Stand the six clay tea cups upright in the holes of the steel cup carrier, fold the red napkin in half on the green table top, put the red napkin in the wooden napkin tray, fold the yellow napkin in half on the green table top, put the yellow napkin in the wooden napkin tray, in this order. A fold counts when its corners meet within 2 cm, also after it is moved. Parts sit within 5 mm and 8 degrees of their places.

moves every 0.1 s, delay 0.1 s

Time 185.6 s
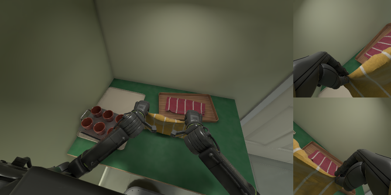C549 R547628329510591539523459589000t512526603i519536603m505535604r491536547l482535543e583615232 L498628341510592539477540411000t513468605i519457606m507459605r492464547l482465543e427619263 E514550

R494518475502500499500 L494518476502500500500
R491524463497500501500 L491525463497500501500
R490528458493500502500e502501471 L490528458494500502500
R490531459491500502500 L490532458492500502500
R490534460490500502500 L490534460491500502500
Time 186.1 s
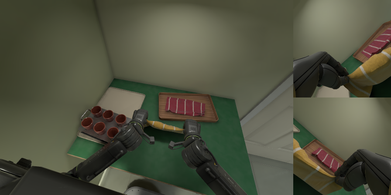C549 R544638317509593537523462590000t512526603i519536603m505535604r491536547l482535543e583616222 L495638329509592537477538411000t513468605i519457606m507459605r492464547l482465543e423619252 E514550

R490537463490500502500 L490537463490500502500e487496477
R491538464489500503500 L491538465489500503500e489496480
R491538465489500503500 L491538466489500503500e491496482
R491537466489500503500 L492537466489500503500e493496482
R491533466490500502500 L491533466490500503500
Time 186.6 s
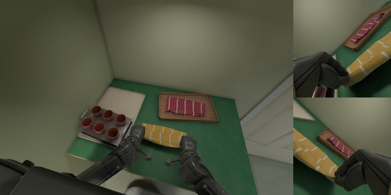C549 R540653302506597523524476594000t512526603i520536603m505535604r491536547l482535543e583616213 L491653315506597524476524406000t513468604i519457606m507459605r492464547l482465543e418618243 E514550

R492528467491500502500 L491528466491500502500
R493521470493500502500 L492521470493500502500
R494514475495500502500 L494515476495500501500
R496508484497500501500 L496508484496500501500
hold
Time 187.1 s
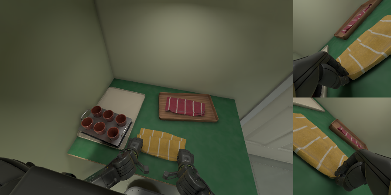C549 R537661292503599514525485596000t512526603i520536603m505535604r491536547l482535543e582615207 L488661304504599514475515404000t513468604i519457606m507459605r492464547l482465543e416616237 E514550

hold
hold
hold
hold
Lt499497498i500503499m500496500
Lt497510501i499496501
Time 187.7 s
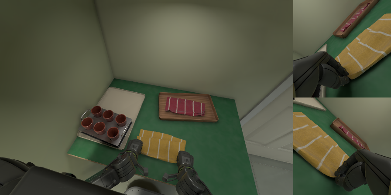C549 R537662291503599514525486596000t512526603i520536603m505535604r491536547l482535543e582615207 L488662303504599513475514404000t513468604i519457606m507459605r492464547l482465543e416616236 E514550

Lt496514502
Lt496515502m499497501
Lt497516500i500496500
Lt497515499i500497500m499499500
Lt498515499m499500500
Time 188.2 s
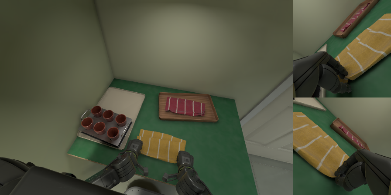C549 R537662291503599514525486596000t512526603i520536603m505535604r491536547l482535543e582615207 L488662303504599513475514404023t508489606i518452606m506454605r492464547l482465543e416616236 E514550

Lt498511499i500502499m499500500
Lt499508499m499500500
Lt499506499m499500500
Lm499500500
hold
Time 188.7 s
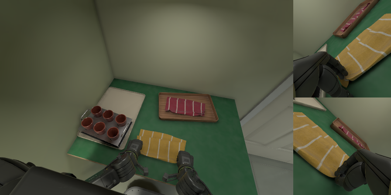C549 R537662291503599514525486596000t512526603i520536603m505535604r491536547l482535543e582615207 L488662303504599513475514404036t506503604i518454605m504454605r492464547l482465543e416616236 E514550

hold
Rt498485501i501503501m500504500
Rt497485501
hold
Rt498491500i501503501m500504500
Rt499494500m499504500
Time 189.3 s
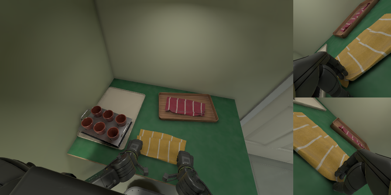C549 R537662291503599514525486596012t510513604i519536603m505539604r491536547l482535543e582615207 L488662303504599513475514404036t506503604i518454605m504454605r492464547l482465543e416616236 E514550

Rt499495500i501503501m499505501
Rt499496501m499505502
Rt499497501
Rt499497501
Rt500495500i501503501
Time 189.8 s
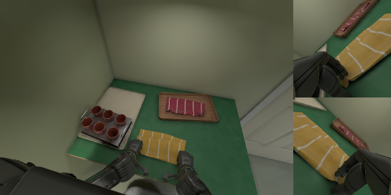C549 R537662291503599514525486596022t508506605i519536603m504545605r491536547l482535543e582615207 L488662303504599513475514404036t506503604i518454605m504454605r492464547l482465543e416616236 E514550

Rt500493499
Rt500489498
Rt501489498i500503501
hold
Rt499497499
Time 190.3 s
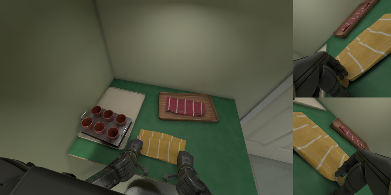C549 R537662291503599514525486596034t509494604i518536603m504545605r491536547l482535543e582615207 L488662303504599513475514404036t506503604i518454605m504454605r492464547l482465543e416616236 E514550

R500497500498500500500t498501500 L500498500498500501500
R500494500495500501500t498502501i500503501 L500495500496500501500
R500492501493500502500t499502501 L500492501494500502500
R500492501493500502500 L500492500494500502500
R500494501495499501500 L500494500495500502500
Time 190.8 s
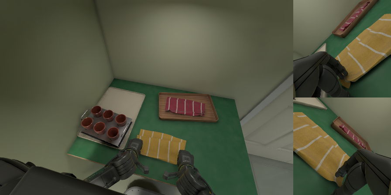C549 R537660291502600509525491596033t507495604i518536603m504545605r491536547l482535543e582615208 L488660303502600509475509404036t506503604i518454605m504454605r492464547l482465543e416616237 E514550

Rt500501500i500503501
hold
R500499499
hold
hold
R501496504499500500500e502500507 L501497504
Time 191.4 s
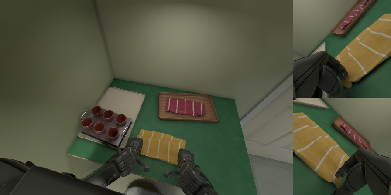C549 R537659291502600505524495597031t507497604i517535603m504545605r491536547l482535543e582616209 L488659303501600505475505403036t506503604i518454605m504454605r492464547l482465543e417617239 E514550

R502494511498500501500e502501513 L503494511498500500500
R505494523497501501500e501502523 L506494523496499500500
R508496533495501501500 L508496534495499501500
R509498534495500501500 L508498535495500501500
R508500530496500501500 L507500529496500501500
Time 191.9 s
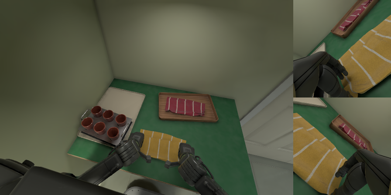C549 R539658298501600501525499597031t507497604i517536603m504545605r491536547l482535543e582616216 L490658311500600501476502403036t506503604i518454605m504454605r492464547l482465543e420618244 E514550

R505508518 L505508518
R502515508 L502516508
R500516502 L501516502
R500512500 L500512500
Ri500503501
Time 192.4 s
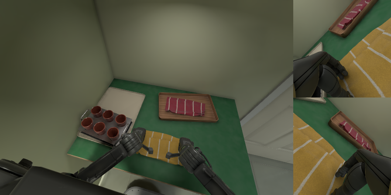C549 R540662304500600498525502597032t507497604i517536603m504545605r491536547l482535543e581617222 L492662316500600499476498403036t506503604i518454605m504454605r492464547l482465543e424620250 E514550

R500503500 L500503501
R501501502 L502501506
R503500504 L505500513
R505500507 L507500519e508502518
R506500508 L509500522
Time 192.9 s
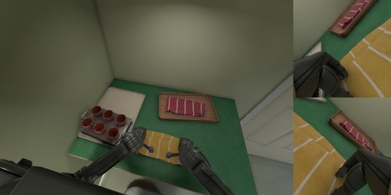C549 R541663305500600498525502597031t507497604i517536603m504544605r491536547l482535543e581617222 L493663319500600499476499403035t506503604i518456605m504456605r492464547l482465543e425620252 E514550

R506500509 L509500522
R505500508 L508500521
L506500515
R502499503 L503499508
R500496501 L501497503i500498501
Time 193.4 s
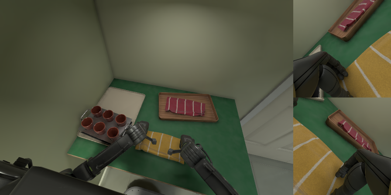C549 R543663308500600498525502597031t507497604i517536603m504544604r491536547l482535543e581617224 L496663327500600499476498403034t506503604i518456605m504456605r492464547l482465543e430621259 E514550

R500493500 L500493500
R499487499 L500487499
R499482498i500503501 L499482498
R498485494 L498485494
R497490490501500500500 L496490488501500499500
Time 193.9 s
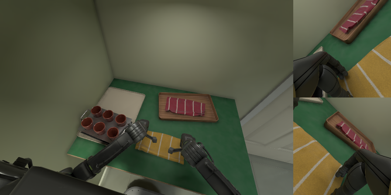C549 R543658308500600499525501597032t507497604i517536603m504545605r491536547l482535543e582616224 L496658327500600499476499403036t506503604i518454606m504454605r492464547l482465543e429621259 E514550

R494496481502500500500 L493496478502500499500
R491498474503500499500e503498480 L490498469503500499500
R489499469504500499500 L488499464504500499500
R488499468504500499500 L488499462505500499500
R490499472504500499500 L489499468
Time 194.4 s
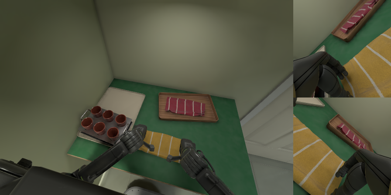C549 R540657299501600503525497597032t507497604i517536603m504545605r491536547l482535543e583616217 L492657316501600503476503403036t506503604i518454606m504454605r492464547l482465543e423620250 E514550

R492500478 L492499475503501500500
L495500485
hold
R499500497 L499500497500500500500
Ri500503501
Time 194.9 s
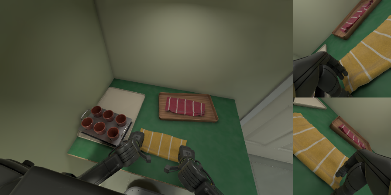C549 R538657294501600505525495597032t507497604i517536603m504545605r491536547l482535543e582616212 L490658310501600506475506403036t506503604i518454606m504454605r492464547l482465543e420618244 E514550

hold
hold
R499502499500501500500i501507502 L500502497499501500500
R499504498499503500500e491504496 L499504496499503500500
R499508497498505501500e485506493 L499508494497506501500
R499511496497507501500i501507502e481507491 L498511493497507501500
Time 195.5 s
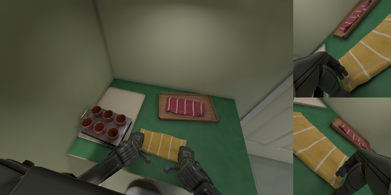C549 R537658293501600504527496596033t507497604i517539604m504545605r491536547l482535543e580617211 L490659309501600504473504404036t506503604i518454606m504454605r492464547l482465543e419618244 E514550

R499513497498506501500i500507502e481506491 L499513494497506501500
R499513498499504500500i500507502e484505492 L499513496
Ri500507502e489503494 L500510498
R500505499i501507502
Ri501507502 L500502499
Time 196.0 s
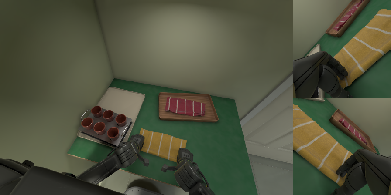C549 R537663292501600502532498595036t507496604i517545606m504545605r491536547l482535543e575618208 L490663308500600501468501405036t506503604i518454606m504455605r492464547l482465543e417617245 E514550

Ri501506501
hold
Ri501506501
Ri501507501 Lt501494500
Lt503482500
Lt505470500
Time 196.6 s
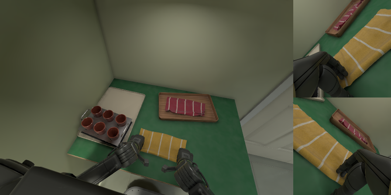C549 R537663292501600502532498595037t507496604i518547607m504545605r491536547l482535543e575618208 L490663308500600502468502405029t507497605i518454606m504454605r492464547l482465543e417617245 E514550

Lt505467497
Lt505469494
Lt506468488
Lt505474490
Lt503484493
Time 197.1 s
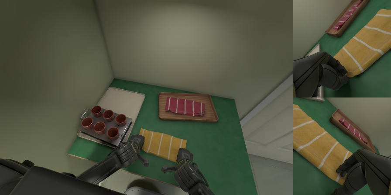C549 R537663293501600502532498595037t507496604i518547607m504546605r491536547l482535543e575618208 L490663308500600502468502405000t513463602i518451606m504452606r492464547l482465543e417617245 E514550

Lt502487495
Lt502489495
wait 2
Rt502513500
Rt504525500
Rt504532500
Rt505531496
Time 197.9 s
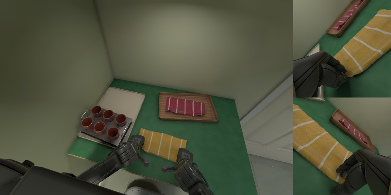C549 R537663293501600502532498595016t510518605i518547607m504546605r491536547l482535543e575618208 L490663308500600502468502405000t513462602i518450607m504451606r492464547l482465543e417617245 E514550

Rt504527494
Rt505526491
Rt503517494
Rt502511496
hold
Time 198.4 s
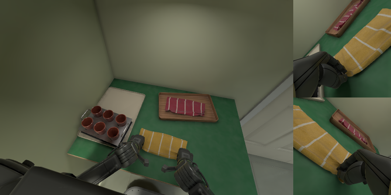C549 R537662293501600502532498595000t515542601i519552608m503548606r491536547l482535543e575618208 L490663308501600502468502405000t513462602i518450607m504451606r492464547l482465543e417617245 E514550

hold
Rt498489504i502487497m502499499r500497508l501498507 Lt500501501i501508498m502504498r500502508l501503507
Rt498493502i501487496m502497498 Lt500495498i500511496m501508496r500502506l501502505
Rt499500500i498485495m501493497r500499505l500499504 Lt501488495i499514495m501510495r500500502l500501502
Rt501512495i496487495m500491496r500501498l500501499 Lr500500498l500500498
Rt502516494r500500498l501500498 Ll500500498
R500500498r500500498l501500498 L499501499r500500498l501499498
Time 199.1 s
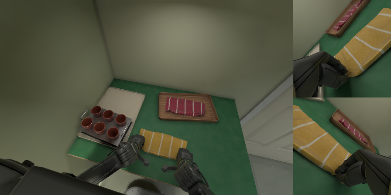C549 R537663293501600502532498595000t512534603i521542605m506545605r492534552l482533548e575618208 L490663308501600502468502405000t515464603i520452606m506452606r492466551l482467546e417617245 E514550

R500496499i496491496m499493496r500500498l500500498 L500497499r500500498l501499498
R500491499499500500500t502516493m499492496l500500498e494501496 L500491500r500500498
R500483500i496491496r500500498e488502494 L500483500500501500500r499499498l500500498
R500477500r500500498l500501498e484503492 L499477501e496498508
R500477499e484503493 L499477500l499499499e496498508
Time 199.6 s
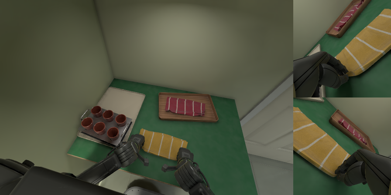C549 R537660292501600501532498595000t512535603i520541605m506545605r492534550l482533545e573619207 L490661308500600501468501405000t515464603i521453606m506452606r492466548l483466544e417617245 E514550

R500481499r500501498e486503494 L499480500r500499499
R501488499l500501499e490502496
L500493500r500499499
Rr500501499
hold
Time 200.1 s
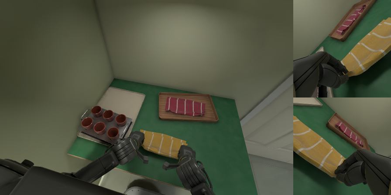C549 R537653292501600501533499595000t512536603i521540605m506545605r492535548l482535543e568620205 L489654308500600501467501406000t515464603i521453606m506452606r491464547l481465543e416617248 E514550

R500499500
hold
R500498500 L500499500
R501495504502500500500e493501499 L502495503502500499500
R503489509504500499500e485502497 L503489508504500499500
R505479517508500498500e477504498 L506479516508499497500
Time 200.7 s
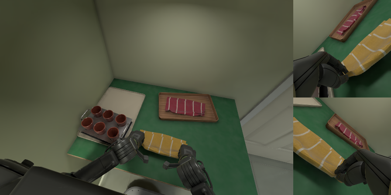C549 R538652294501600503533497595000t512536603i521540605m506545605r492536547l482535543e566620205 L490652309501600503467503406000t515464603i521453606m506452606r491464547l481465543e416617248 E514550

R508470524511500496500e471505500 L508470524511499496500
R512461532515500495500e474506506 L511461532515499495500
R516456537517499494500e486505515 L514455537517498495500
R523455541517497494500 L521454538518497495500
R530458542516496495500 L529457536516495495500
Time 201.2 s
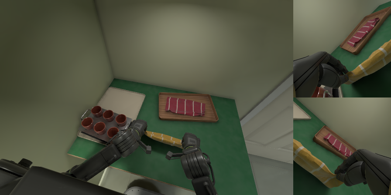C549 R543638307507598521530478593000t512535603i521540605m506544605r492536547l482535543e560622208 L495638322507597522470523407000t515464603i521453606m506452606r491464547l481465543e421619254 E514550

R541464541514494496500 L539464531514493496500e553513514
R550472538511492497500 L547471525510491497500e568513506
R557479535508490498500 L553478518508490498500
R561484533506489499500 L557483514505489499500
R562486532505489500500 L559486513505489499500e570497513
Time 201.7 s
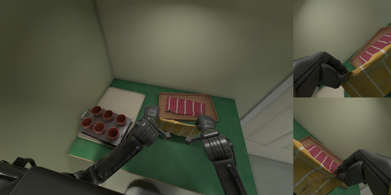C549 R559627321508594535520465591000t512535603i521540605m506544605r492536547l482535543e572620216 L510627332507593535480536409000t515464603i521453606m506452606r491464547l481465543e440623257 E514550

R561487534504489500500 L558488515504489499500e559491528
R556488541505490500500 L552489523504491499500e543484545
R547490549505492499500 L543491534505492499500e531479556
R533493558506495499500 L529494548506495499500e518475561
R520496564506497499500 L517496559506497499500e510474557
